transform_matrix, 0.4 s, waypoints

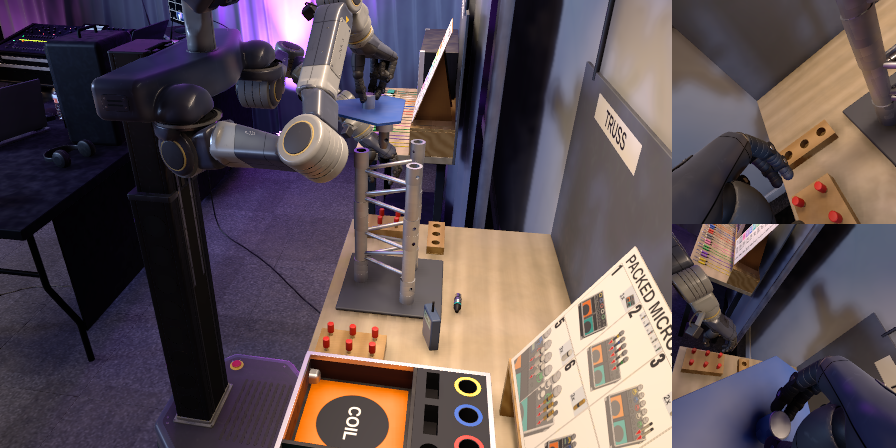R 404 -2 527, 0 0 -100, 50 87 0, 20, tips 15 27 124, 24 63 126, 6 62 126, -10 43 56, -22 42 50. L 402 298 190, 0 0 -100, -100 -1 0, 40, tips 15 -19 124, 24 -75 125, 7 -74 125, -10 -40 66, -21 -39 60. Base. Camera 562 -1147 861, -18 85 -49, 98 19 -2
right matrix: -0.868 0.496 -0.004 0.404 0.496 0.868 0.000 -0.002 0.003 -0.002 -1.000 0.527; gripper: 0.020; thumb: 0.015 0.027 0.124; index: 0.024 0.063 0.126; middle: 0.006 0.062 0.126; ring: -0.010 0.043 0.056; little: -0.022 0.042 0.050
left matrix: 0.008 -1.000 -0.002 0.402 -1.000 -0.008 -0.002 0.298 0.002 0.002 -1.000 0.190; gripper: 0.040; thumb: 0.015 -0.019 0.124; index: 0.024 -0.075 0.125; middle: 0.007 -0.074 0.125; ring: -0.010 -0.040 0.066; little: -0.021 -0.039 0.060
base: 0.000 0.000 0.000

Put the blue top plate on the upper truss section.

right matrix: -0.869 0.496 -0.003 0.403 0.496 0.869 0.001 -0.002 0.003 -0.001 -1.000 0.529; gripper: 0.006; thumb: 0.016 0.044 0.119; index: 0.022 0.054 0.123; middle: 0.006 0.055 0.122; ring: -0.010 0.042 0.056; little: -0.021 0.042 0.051
left matrix: 0.008 -1.000 -0.001 0.401 -1.000 -0.008 -0.001 0.299 0.001 0.001 -1.000 0.190; index: 0.023 -0.075 0.125; middle: 0.007 -0.075 0.125; little: -0.021 -0.039 0.059
base: 0.057 0.047 0.001
